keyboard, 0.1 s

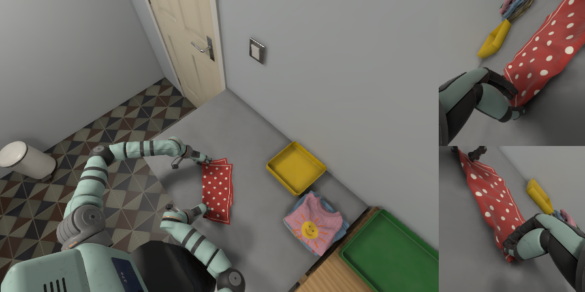R -176 960 183, 6 100 4, 85 -8 52, 0, tips 11 37 103, 17 43 105, 2 43 104. L -184 962 419, 9 100 -1, -100 9 4, 24, tips 12 -21 104, 18 -58 105, 3 -58 105. Base. Camera 983, -10 88 47, 99 11 0

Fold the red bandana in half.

L> a2 z10
